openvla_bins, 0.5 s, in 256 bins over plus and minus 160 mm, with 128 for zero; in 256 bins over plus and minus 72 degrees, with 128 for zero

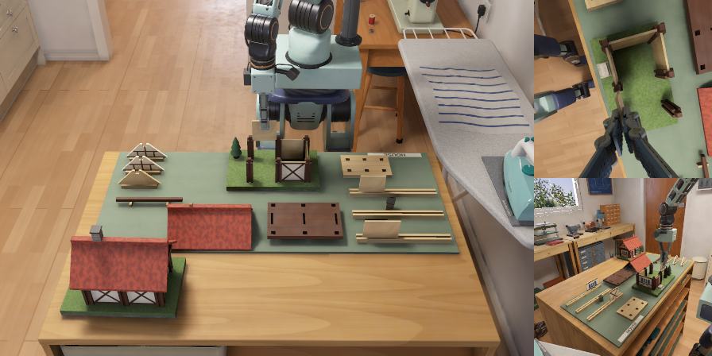R -7 -155 1565, 2 76 65, 0 65 -76, 3. Base. Camera 1069, 0 -75 -66

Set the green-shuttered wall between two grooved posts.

128 143 141 128 127 129 0 128 128 128
